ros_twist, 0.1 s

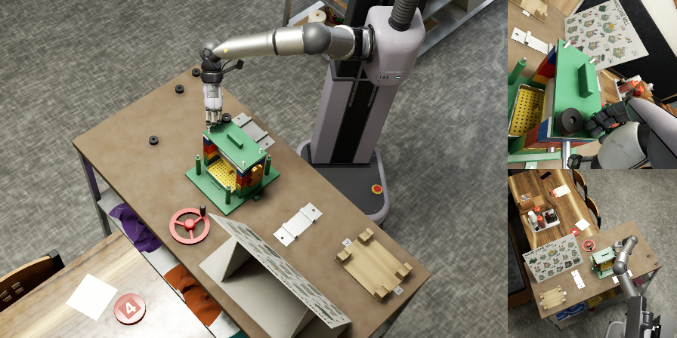R 289 -561 200, -1 1 -100, 100 0 -1, 34, tips 12 17 104, 18 63 105, 4 63 105, -11 62 102. Base. Camera 1411 -587 1646, -54 7 -84, 5 100 6

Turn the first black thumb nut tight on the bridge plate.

twist: {linear: {x: 0.051, y: 0.172, z: 0.007}, angular: {x: 0.00, y: 0.00, z: 0.00}}
gripper: {position: 0.033}
thumb: {thumb_x: 0.000, thumb_y: 0.000, thumb_z: 0.000}
index: {index_x: 0.000, index_y: 0.000, index_z: 0.000}
middle: {middle_x: 0.000, middle_y: 0.000, middle_z: 0.000}
ring: {ring_x: 0.000, ring_y: 0.000, ring_z: 0.000}
cmd_vel: {linear: {x: 0.000, y: 0.000}, angular: {z: 0.00}}
